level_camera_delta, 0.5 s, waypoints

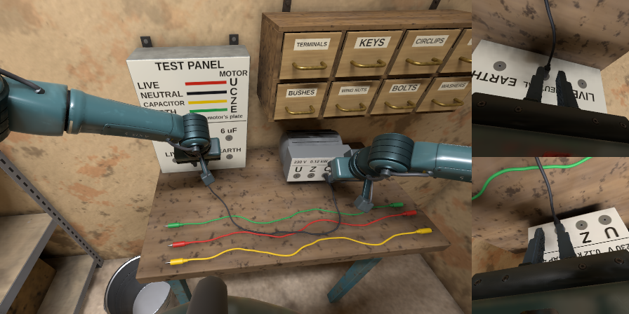R 276 429 398, 0 86 51, -100 0 1, 21. L -104 430 465, -9 86 50, -99 -1 -16, 21. Base. Head -6 41. Camera 512, 0 66 75, 100 0 0

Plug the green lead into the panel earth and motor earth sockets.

R581482474499571500497 L477483415501427499503 B500500500 E501500
